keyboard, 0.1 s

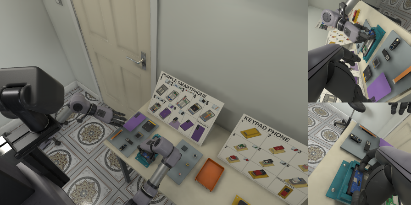R -35 989 445, 2 100 -9, -70 8 71, 27, tips 15 18 109, 23 75 110, 5 45 64, -12 43 57, -28 40 52. L -223 879 607, 37 82 43, -83 8 56, 96, tips 15 12 123, 26 -105 124, 5 -106 125, -16 -106 122, -40 -102 103. Base. Camera 1021, 0 76 64, 100 -1 0

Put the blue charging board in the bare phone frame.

R> f1 x15
